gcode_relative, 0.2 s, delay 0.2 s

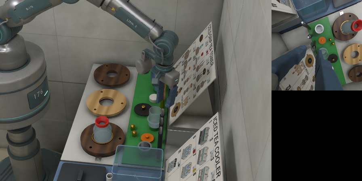R 710 36 237, -1 -1 -100, -94 34 1, 32. Base. Camera 1070 -1076 1213, -30 72 -63, 92 40 2

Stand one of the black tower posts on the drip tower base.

G91 G1 X-0.4 Y-0.1 Z0.3
